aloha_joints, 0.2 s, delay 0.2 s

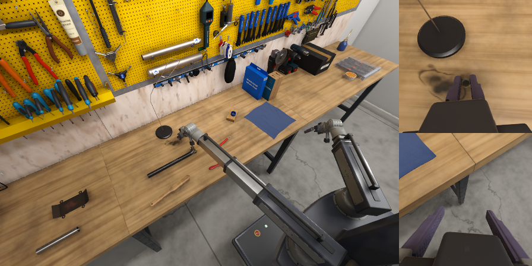R joints 40 8 8 0 -61 0, 457 -512 922, 36 -31 -88, -64 -77 1, 80. L joints 8 173 182 0 -55 0, 931 295 935, 56 8 -82, 14 -99 0, 17. Torso joints 642. Camera 189 589 1930, 54 -33 -78, -54 -84 -1
[0.142, 0.173, 0.182, 0.004, -0.969, -0.005, 0.21, 0.697, 0.008, 0.008, -0.004, -1.071, -0.007, 0.99, 0.642]

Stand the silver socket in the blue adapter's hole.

[0.142, 0.174, 0.182, 0.004, -0.970, -0.005, 0.13, 0.696, 0.008, 0.008, -0.005, -1.072, -0.006, 0.99, 0.645]
